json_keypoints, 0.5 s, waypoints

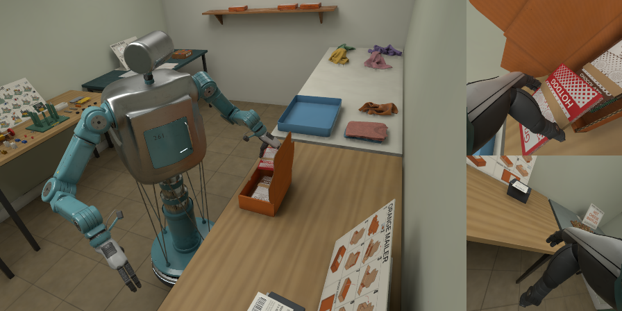R 508 -360 862, 5 15 -99, 100 0 5, 96, tips 16 -20 119, 21 113 120, 4 114 121. L 326 412 865, -8 2 -100, -79 -61 5, 96, tips 15 8 124, 22 -110 121, 4 -110 123. Base. Camera 1238 -369 1686, -71 44 -55, 57 81 -9
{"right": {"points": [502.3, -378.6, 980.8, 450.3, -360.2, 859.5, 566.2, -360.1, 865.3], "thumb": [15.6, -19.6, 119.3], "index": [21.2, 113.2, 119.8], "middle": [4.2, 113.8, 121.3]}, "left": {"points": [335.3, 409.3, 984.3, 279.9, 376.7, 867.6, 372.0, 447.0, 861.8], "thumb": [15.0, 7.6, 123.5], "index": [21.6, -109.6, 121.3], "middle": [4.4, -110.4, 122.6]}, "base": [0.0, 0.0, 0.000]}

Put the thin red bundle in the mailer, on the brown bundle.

{"right": {"points": [502.0, -378.6, 980.9, 450.1, -360.1, 859.6, 566.0, -359.9, 865.5], "thumb": [14.7, -19.2, 119.4], "index": [21.2, 112.7, 120.1], "middle": [4.2, 113.5, 121.2]}, "left": {"points": [412.5, 284.8, 981.6, 357.2, 262.3, 864.5, 451.0, 314.5, 859.4], "thumb": [14.2, -16.0, 124.6], "index": [20.3, -81.3, 126.2], "middle": [4.6, -100.2, 124.3]}, "base": [0.1, 0.3, 0.000]}
